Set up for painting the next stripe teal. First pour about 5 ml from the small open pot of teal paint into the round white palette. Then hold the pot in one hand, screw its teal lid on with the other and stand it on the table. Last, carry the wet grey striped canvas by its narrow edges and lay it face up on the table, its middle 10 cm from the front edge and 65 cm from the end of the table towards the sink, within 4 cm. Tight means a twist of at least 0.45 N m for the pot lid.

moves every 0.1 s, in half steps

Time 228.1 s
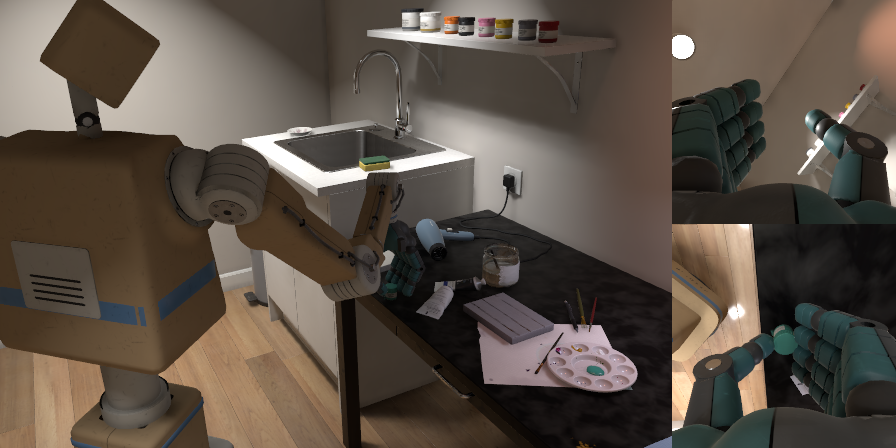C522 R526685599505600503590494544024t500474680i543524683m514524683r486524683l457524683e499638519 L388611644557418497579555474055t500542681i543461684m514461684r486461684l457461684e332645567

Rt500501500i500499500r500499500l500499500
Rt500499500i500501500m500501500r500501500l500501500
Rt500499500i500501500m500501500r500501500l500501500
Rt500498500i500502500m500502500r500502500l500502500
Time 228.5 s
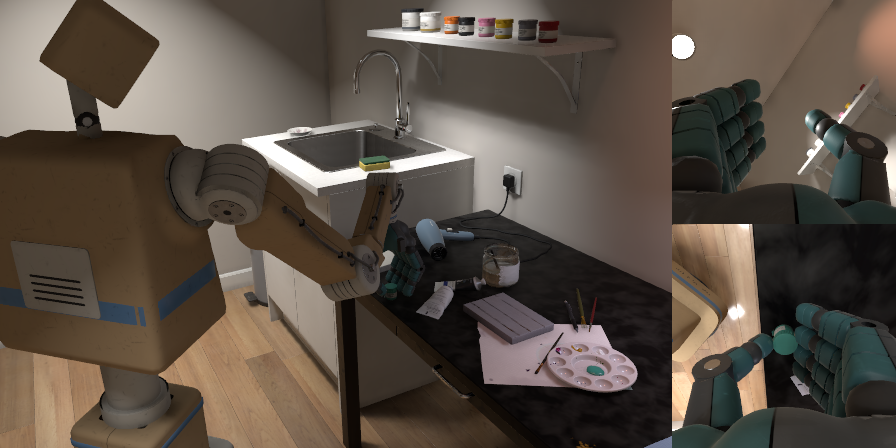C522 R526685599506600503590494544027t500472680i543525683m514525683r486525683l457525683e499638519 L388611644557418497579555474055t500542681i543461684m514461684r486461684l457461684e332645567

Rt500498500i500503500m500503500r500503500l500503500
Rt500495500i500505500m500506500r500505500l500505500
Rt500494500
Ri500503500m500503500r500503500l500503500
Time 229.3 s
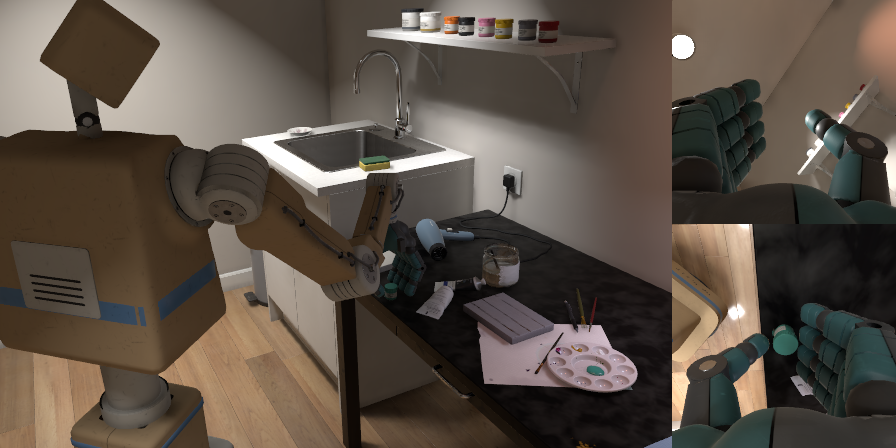C522 R526685599505600503590494544039t500466680i543530683m514530683r486530683l457530683e499638519 L388611644557418497579555474055t500542681i543461684m514461684r486461684l457461684e332645567

hold
R499486497t500496500i500504500m500504500r500504500l500504500
R500476496t500491500i500510500m500510500r500510500l500510500
R504466495t500487500i500513500m500513500r500513500l500513500
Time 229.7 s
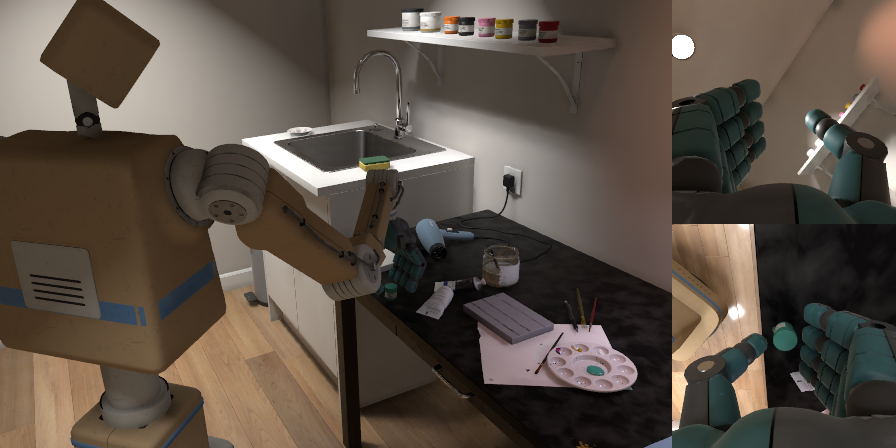C522 R526682599506600503590494544049t500462680i543537683m514537683r486537683l457537683e499638519 L388611644557418497579555474055t500542681i543461684m514461684r486461684l457461684e332645567

R511462494498502499500t500498500i500501500m500501500r500501500l500501500
R521462491t500495500i500503500m500503500r500503500l500503500
R531466487t500492500i500507500m500507500r500507500l500507500
R544478481499498502500t500486500i500514500m500514500r500514500l500514500
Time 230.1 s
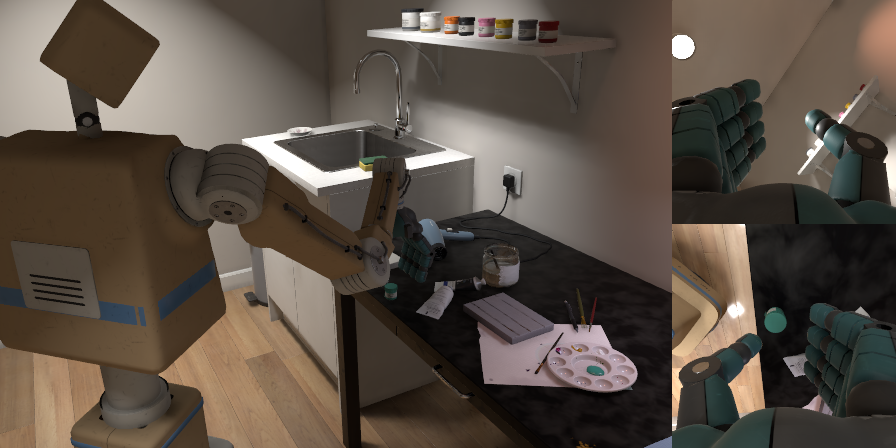C522 R531675597506600502590494543063t500455680i543543683m514543683r486543683l457543683e504634519 L388611644557418497579555474055t500542681i543461684m514461684r486461684l457461684e332645567

R556488477497498503500t500482500i500517500m500517500r500517500l500517500
R562496473t500480500i500518500m500518500r500518500l500518500
R565498472t500479500i500518500m500518500r500518500l500518500
R566498470500502500500t500479500i500518500m500518500r500518500l500518500
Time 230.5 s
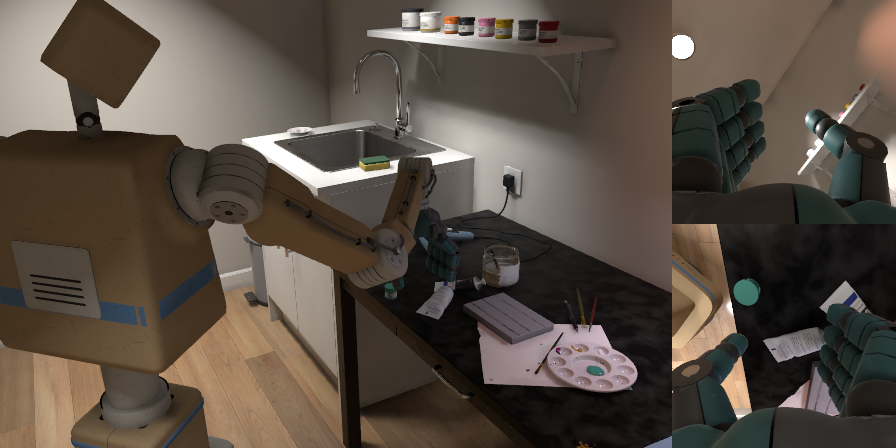C522 R545675592504600501590496544105t500434681i543565684m514565684r486565684l457565684e512629516 L388611644557418497579555474055t500542681i543461684m514461684r486461684l457461684e332645567

R564498469499500502500t500479500i500518500m500518500r500518500l500518500
R562498469t500480500i500517500m500517500r500517500l500517500
R562498469500500500500t500483500i500515500m500515500r500515500l500515500
R563496467
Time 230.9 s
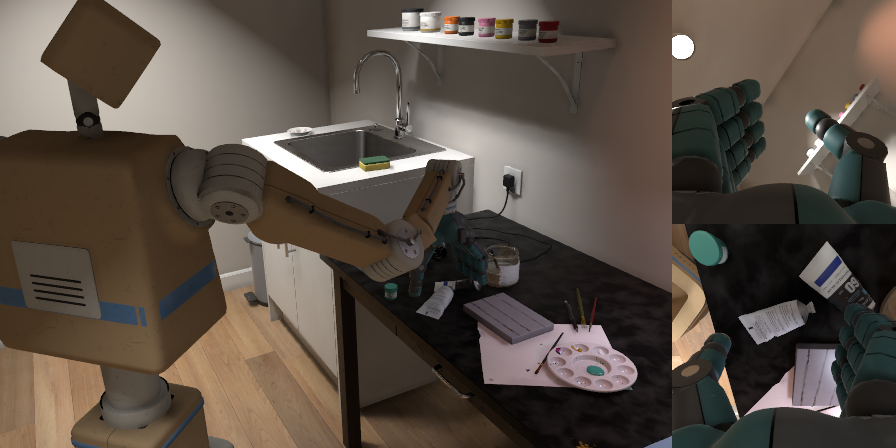C522 R560676585502600500590498544148t500413681i543586684m514586684r486586684l457586684e518624512 L388610644557418497579555474055t500542681i543461684m514461684r486461684l457461684e332645567

R563496465
R562496464500502500500
R560496464
R558496463
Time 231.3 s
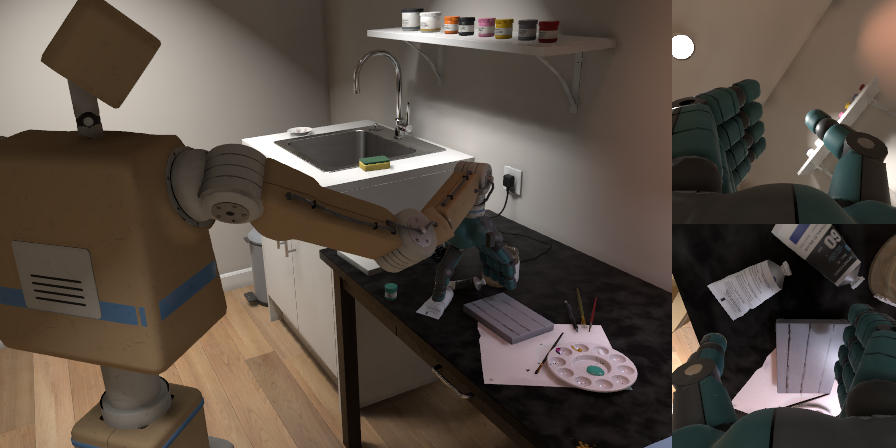C522 R574676578501600499590499543154t500409681i543588684m514588684r486588684l457588684e524618510 L388610644557418497579555474055t500542681i543461684m514461684r486461684l457461684e332645567

R558494463
R557494460
R555494459
R547494463503500499500
